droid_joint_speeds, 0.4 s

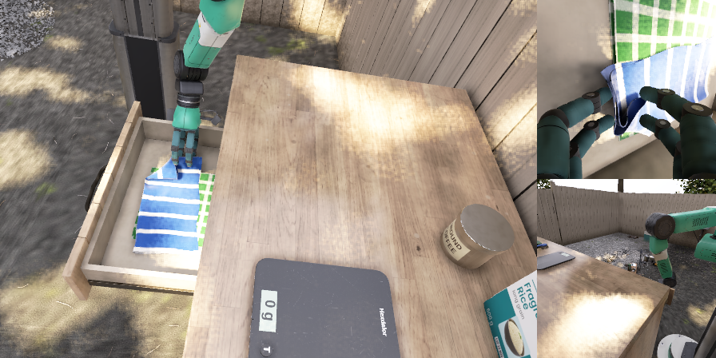R joints -50 90 118 29 -52 28, 363 214 48, 50 0 -87, 87 0 50, 30, tips 18 -23 147, 18 23 146, -18 23 146, -18 -23 146. Torso joints 914. Camera 1038 372 863, -62 8 -78, -5 99 14

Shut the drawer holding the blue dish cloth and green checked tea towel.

[0.00, -0.14, 0.23, -0.13, -0.03, 0.11, 0.76, 0.000, 0.000, 0.000, 0.000, 0.000, 0.000, 0.000, 0.000, 0.000, 0.000, 0.000, 0.000, 0.000]
